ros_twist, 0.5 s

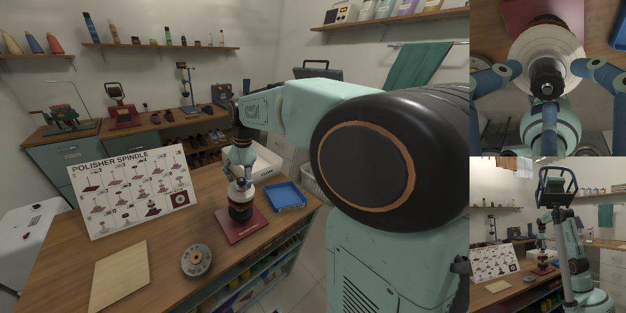R 414 -86 232, 0 0 -100, -65 -76 1, 57, tips 0 -38 146, 32 16 146, -30 20 146. Base. Camera 57 163 613, 72 -44 -54, -52 -85 0

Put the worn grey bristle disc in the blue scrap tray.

twist: {linear: {x: -0.006, y: 0.020, z: 0.066}, angular: {x: 0.02, y: -0.01, z: 0.07}}
gripper: {position: 0.058}
thumb: {thumb_x: 0.000, thumb_y: 0.002, thumb_z: -0.002}
index: {index_x: 0.000, index_y: 0.000, index_z: 0.000}
middle: {middle_x: 0.000, middle_y: 0.000, middle_z: 0.000}
cmd_vel: {linear: {x: 0.000, y: 0.000}, angular: {z: 0.000}}
